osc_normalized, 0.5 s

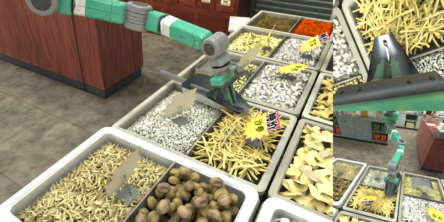R 726 169 8, 36 6 -93, -17 -98 -13, 12. Base. Camera 1013 -739 596, -44 70 -57, 85 53 0

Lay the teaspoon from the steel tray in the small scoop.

[-0.141, -0.055, 0.528, 0.000, 0.000, 0.000, 0.77, 0.000, 0.000, 0.000]
